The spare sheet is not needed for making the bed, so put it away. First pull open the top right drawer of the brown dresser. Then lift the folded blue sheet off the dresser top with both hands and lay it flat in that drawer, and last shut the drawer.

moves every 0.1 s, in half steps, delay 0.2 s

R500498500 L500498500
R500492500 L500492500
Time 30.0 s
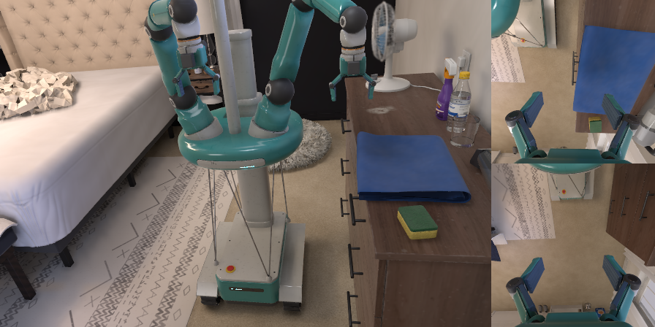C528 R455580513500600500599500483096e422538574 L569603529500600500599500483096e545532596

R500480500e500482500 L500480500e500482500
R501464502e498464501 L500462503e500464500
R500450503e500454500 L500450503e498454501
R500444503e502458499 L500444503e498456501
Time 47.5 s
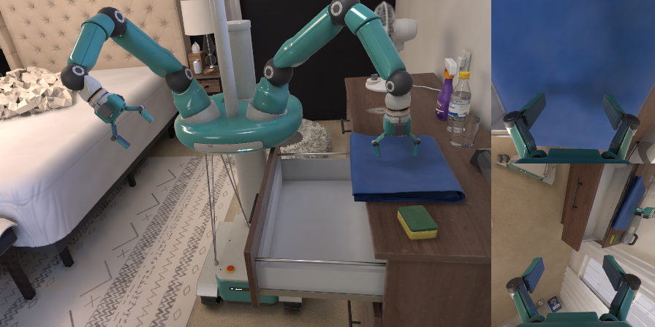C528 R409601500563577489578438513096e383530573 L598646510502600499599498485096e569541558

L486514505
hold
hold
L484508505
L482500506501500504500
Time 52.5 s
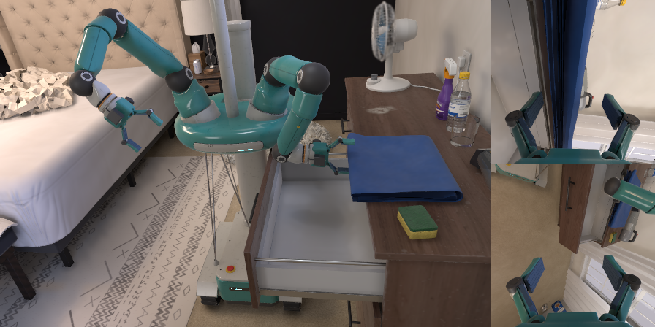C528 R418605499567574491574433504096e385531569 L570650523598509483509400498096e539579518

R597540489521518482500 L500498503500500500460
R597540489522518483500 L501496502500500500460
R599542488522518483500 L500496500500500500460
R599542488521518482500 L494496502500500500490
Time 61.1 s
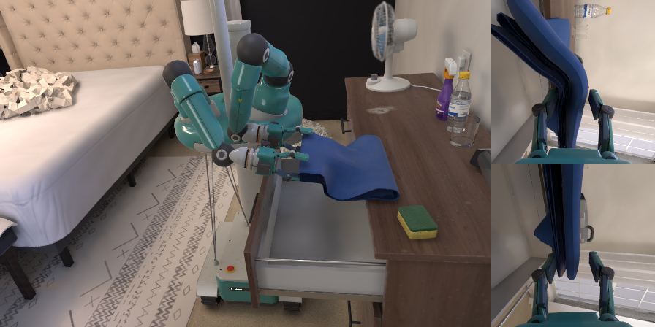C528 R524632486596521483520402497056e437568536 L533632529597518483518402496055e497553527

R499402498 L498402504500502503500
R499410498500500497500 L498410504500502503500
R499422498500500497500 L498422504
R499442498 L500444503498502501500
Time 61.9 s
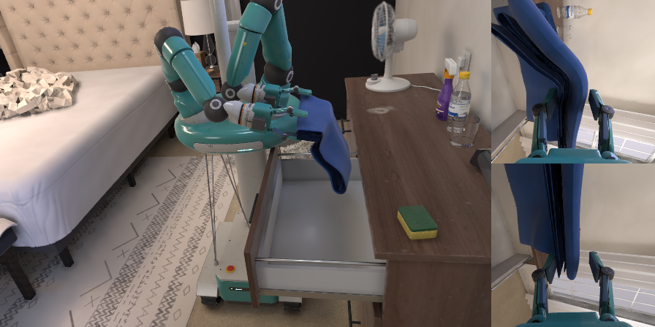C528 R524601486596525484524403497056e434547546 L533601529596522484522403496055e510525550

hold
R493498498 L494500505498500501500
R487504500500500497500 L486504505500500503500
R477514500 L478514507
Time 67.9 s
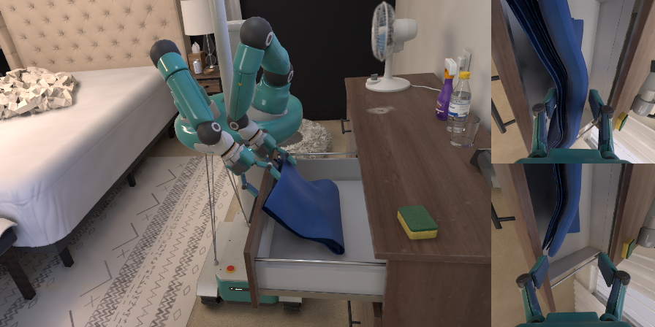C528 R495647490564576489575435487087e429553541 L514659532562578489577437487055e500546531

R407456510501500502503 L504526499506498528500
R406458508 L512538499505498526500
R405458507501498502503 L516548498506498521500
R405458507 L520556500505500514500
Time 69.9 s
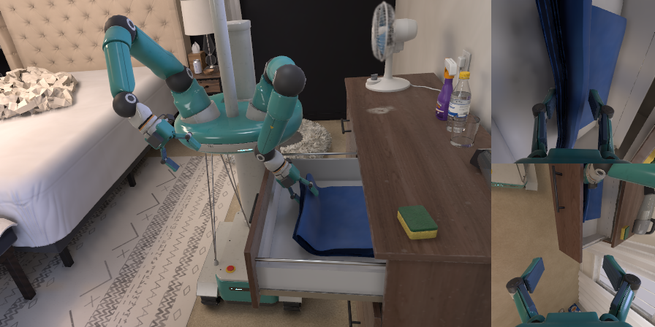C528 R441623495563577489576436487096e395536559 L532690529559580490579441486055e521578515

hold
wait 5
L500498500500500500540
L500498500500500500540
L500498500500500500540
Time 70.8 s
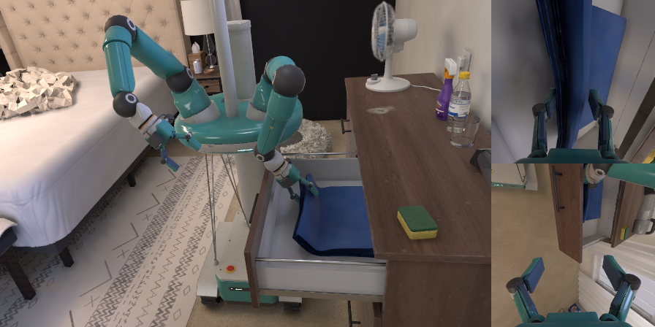C528 R441623495563577489576436487096e395536559 L532690529559580490579440486055e520578515

L501498502500500500540
hold
hold
hold
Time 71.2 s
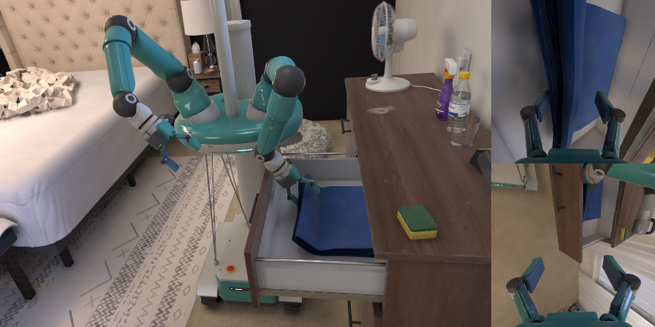C528 R441623495563577489576436487096e395536559 L532690529559580490579440486083e520578515

hold
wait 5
L498502501501500504500
L497506502502500509500
L490508503502500513500
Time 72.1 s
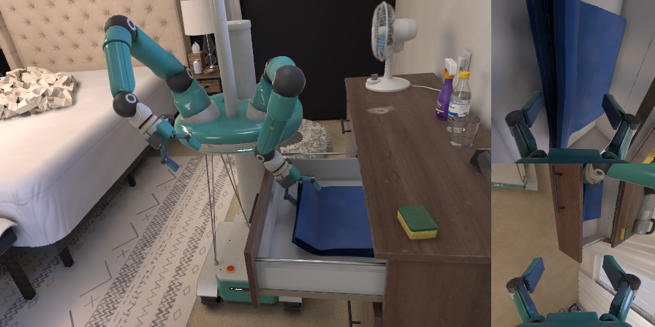C528 R441623495563577489576436487096e395536559 L532690529559580490579440486096e520578515

L481504504503500518492
L475490506503500520500
L472472506503500520464
L470448503504500515500
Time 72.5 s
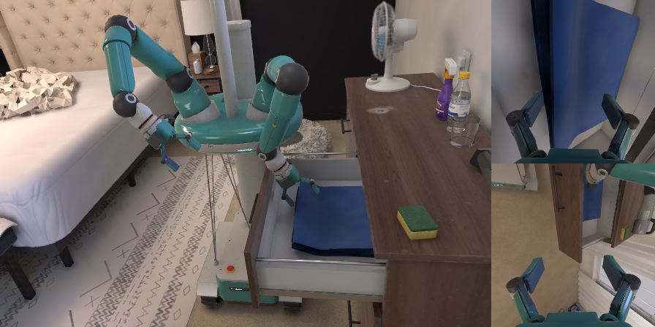C528 R441623495563577489576436487096e395536559 L529692530550586491585449485092e523577515

L465428496502500509460
L460416493500500503461
L454410492500500497460
L449406488501500494470
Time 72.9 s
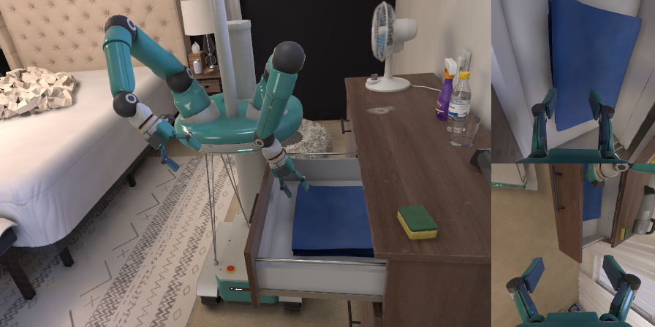C528 R442623495563577489576436487096e395536559 L522680530542591492589458485049e521563519

L443412488500500493481
L433428488500500493500
L422448489498498491494
L410470490499498488500
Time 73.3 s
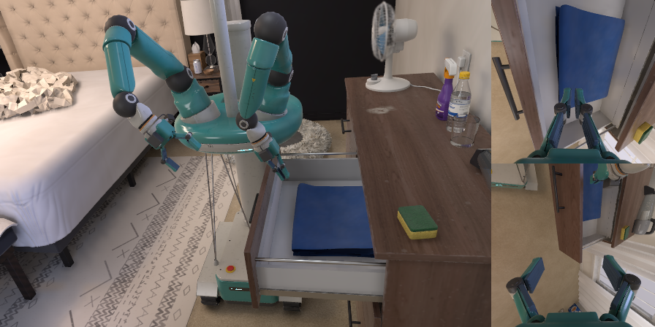C528 R442623495563577489576436487096e395536559 L510662527545589492587454485006e511544530

L406490491499500488500
L416510491498500491500
L434528495500500493500
L458550497499500496500
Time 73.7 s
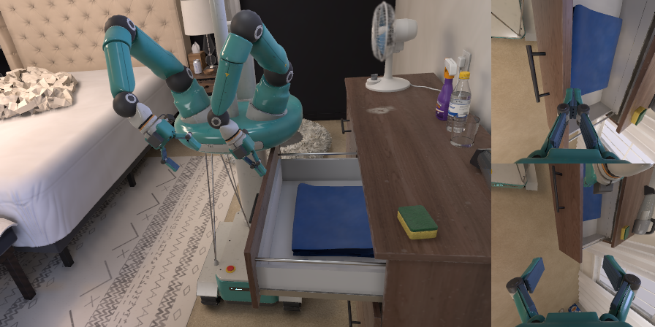C528 R441623495563577489576436487096e395536559 L491657525552585491584447486000e494541536

L476562498499500496500
L490564500
L496554501499500498500
L498538501499500498500
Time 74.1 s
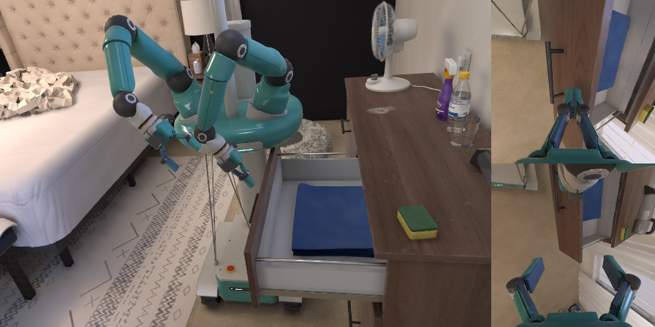C528 R441623495563577489576436487096e395536559 L483668524556583491581444486000e481552534

L500522500
L501508502
hold
hold
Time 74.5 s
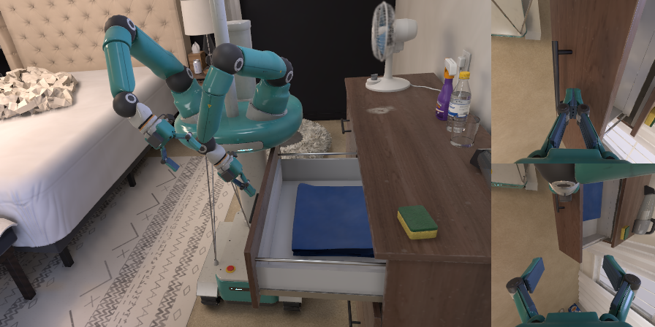C528 R441623495563577489576436487096e395536559 L482676524557582491581443486000e478561531

hold
L504498499
L512498499
L523498498
L536496495
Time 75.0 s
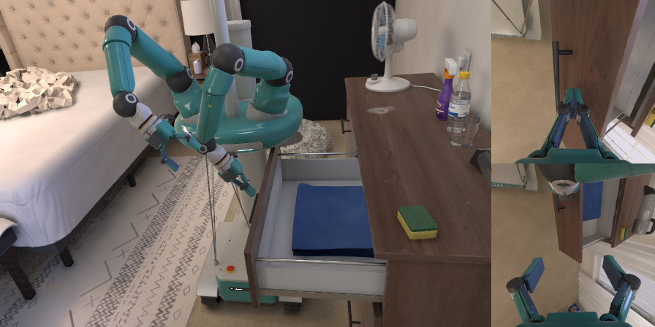C528 R441623495563577489576436487096e395536559 L483676524556582491581443486000e478561531

L554498492499500498500
L570498490498500497500
L592498486498500494500
L605500483500500493500
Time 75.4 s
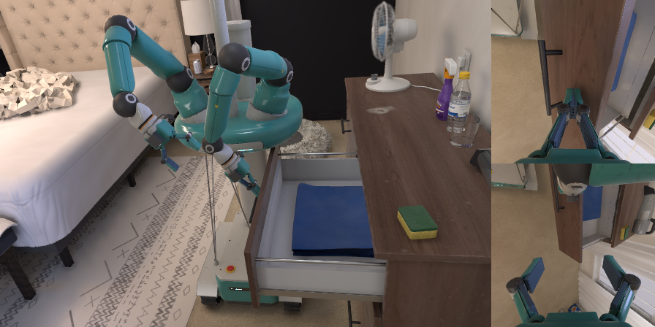C528 R441623495563577489576436487096e395536559 L490676523556582491581443486000e484561528

L610500483500500493500
L607500482500500493500
L607498482500500493500
L610498483500500493500
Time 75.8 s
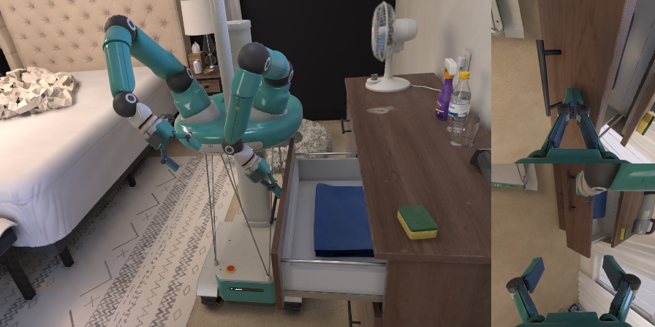C528 R441623495563577489576436487096e395536559 L509676520559580489579440486000e499561522

L610498483500500493500
L608500484500498493500
L607500482500498493500
L605500483500500493500
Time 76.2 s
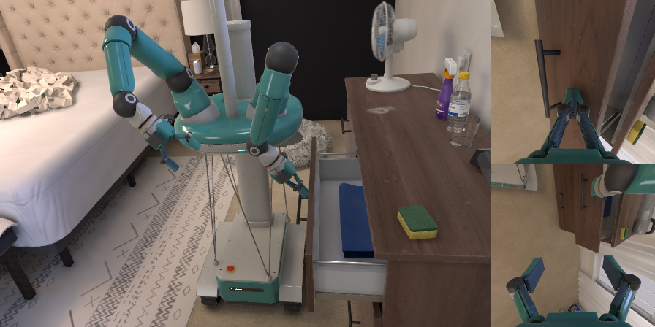C528 R441623495563577489576436487096e395536559 L531676516562578489577437486000e519563519

L601500484498500494500
L592498486498500494500
L579498488
L566498491499498496500
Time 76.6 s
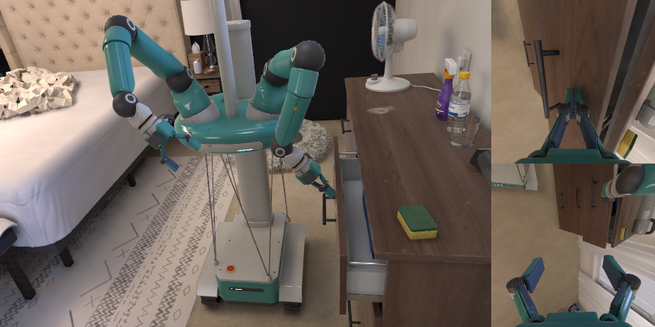C528 R441623495563577489576436487096e395536559 L551677512565575488574434487000e538564521

L554498492499498496500
L545498494
L538498494
L532498496
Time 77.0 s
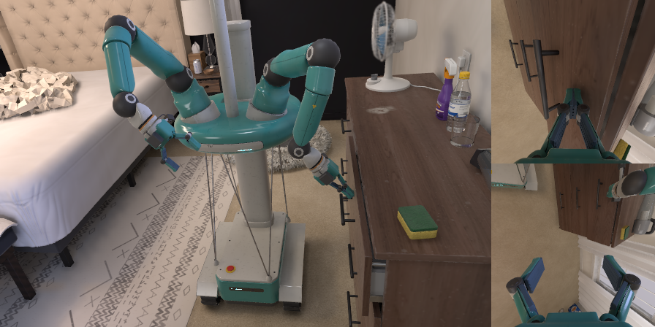C528 R441623495563577489576436487096e395536559 L565677510566574488573433487000e548565524

L525498496
L518498497
L510496497
L509496498
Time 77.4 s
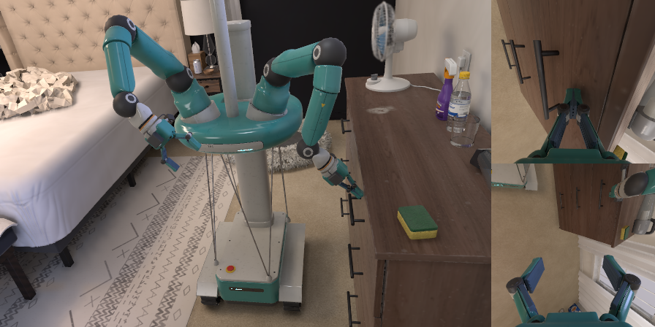C528 R442623495563577489576436487096e395536559 L571677509567573488572432488000e552565526

hold
hold
L502492499
L491488502500500497516
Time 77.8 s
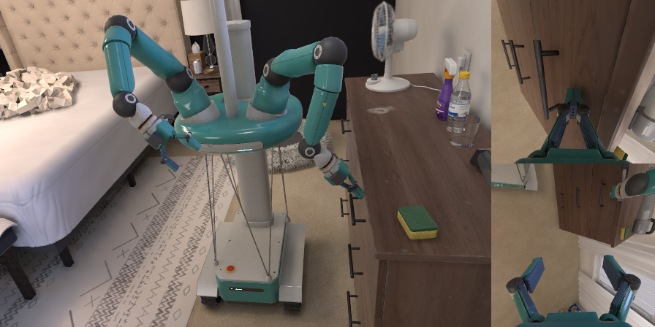C528 R441623495563577489576436487096e395536559 L572677509566574488573433487000e553565527

L474478505
L454470509500500500540
L443456510499500506540
L438446511502500509540
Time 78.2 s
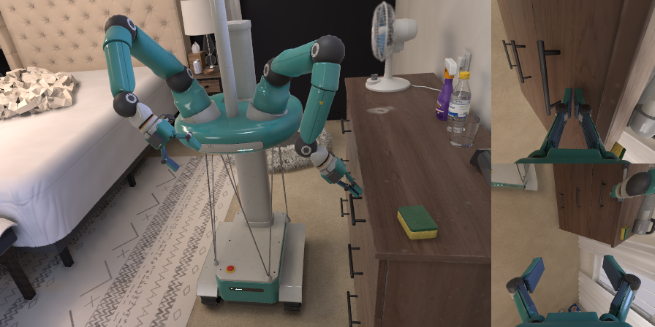C528 R442623495563577489576436487096e395536559 L568674509567573489572432487009e550563526

L437434512501500512540
L434426512504500515540
L434422512503500518540
L437424512503500518500
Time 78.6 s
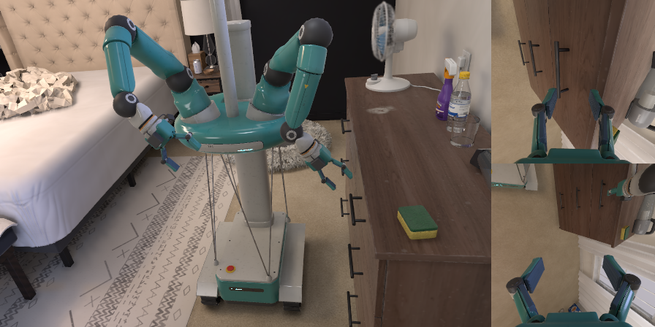C528 R442623495563577489576436487096e395536559 L555662512562578489577437487063e542551529

L443430510504500515500
L450440510502498513500
L465456506503498510500
L478472504502500506500
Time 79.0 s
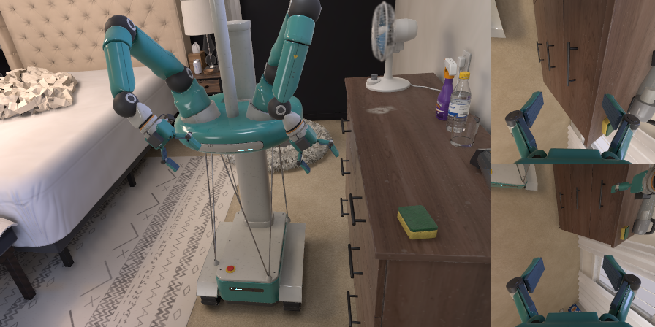C528 R441623495563577489576436487096e395536559 L542647514553584490583447485096e536535540

hold
L497496502
hold
L500496500
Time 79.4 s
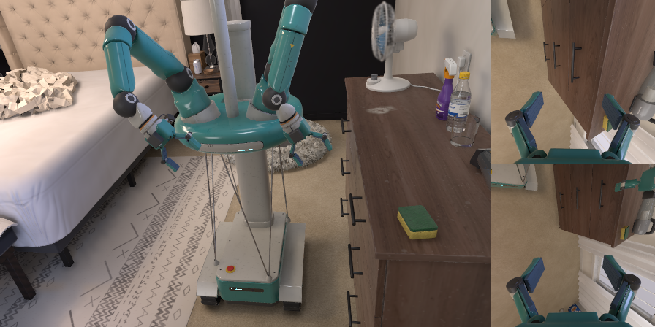C528 R441623495563577489576436487096e395536559 L538642515549586491585450485096e535529546

hold
hold
hold
L501498502
hold
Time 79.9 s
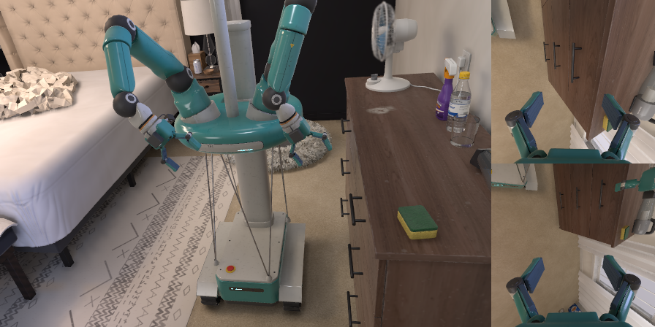C528 R441623495563577489576436487096e395536559 L538642515549587492585450485096e535529546

hold
hold
hold
hold
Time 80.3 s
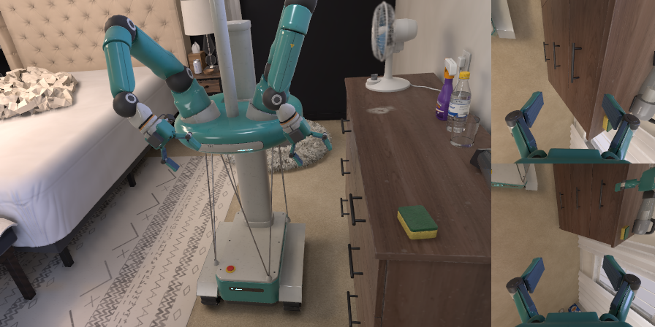C528 R441623495563577489576436487096e395536559 L538642515549587491585450485096e535529546

hold
hold
hold
hold
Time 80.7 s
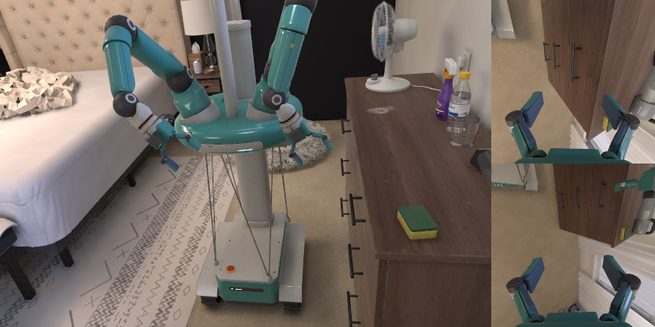C528 R441623495563577489576436487096e395536559 L538642515549587491585450485096e535529546

done
